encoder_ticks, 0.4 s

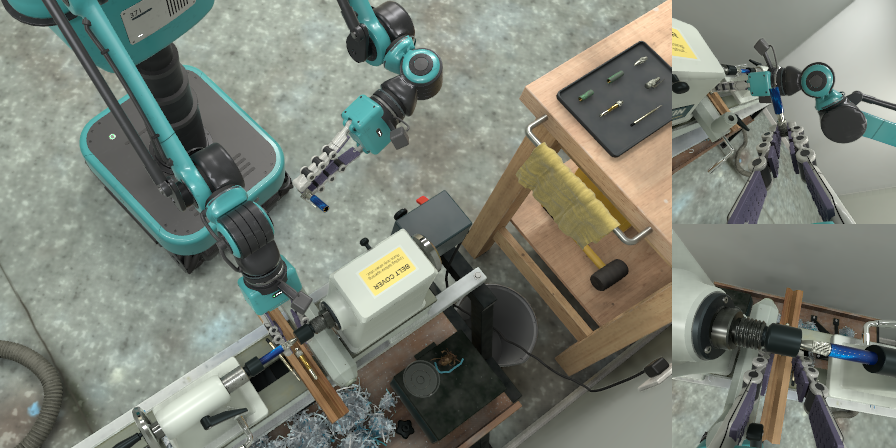R joints 7 63 130 -1 61 3, 817 -282 72, 48 -8 -87, -17 -99 0, 26. L joints -5 61 132 75 87 158, 680 -121 231, -2 -96 -26, -38 -24 89, 11. Torso joints 303. Camera 1027 -471 1198, -25 32 -91, 70 71 5
2129,2766,3529,2032,2739,2082,26,1996,2742,3551,2899,3033,3851,11,303

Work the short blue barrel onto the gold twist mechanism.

2129,2774,3529,2032,2738,2083,26,1996,2742,3551,2899,3034,3851,0,303
